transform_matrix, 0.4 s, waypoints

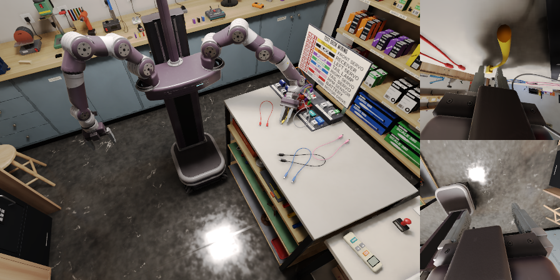R 238 -499 121, 0 0 -100, 0 -100 0, 94. L 410 471 21, 49 -55 -67, 74 67 -2, 27. Base. Camera 1115 -183 978, -61 17 -78, 36 93 -8
right matrix: 1.000 0.000 -0.002 0.238 0.000 -1.000 0.001 -0.499 -0.002 -0.001 -1.000 0.121; gripper: 0.094
left matrix: -0.462 0.741 0.487 0.410 0.493 0.671 -0.554 0.471 -0.738 -0.015 -0.675 0.021; gripper: 0.027
base: 0.000 0.000 0.000

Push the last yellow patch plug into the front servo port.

right matrix: 1.000 0.000 -0.003 0.238 0.000 -1.000 0.002 -0.499 -0.003 -0.002 -1.000 0.121
left matrix: -0.462 0.741 0.488 0.409 0.493 0.672 -0.553 0.470 -0.737 -0.015 -0.675 0.019
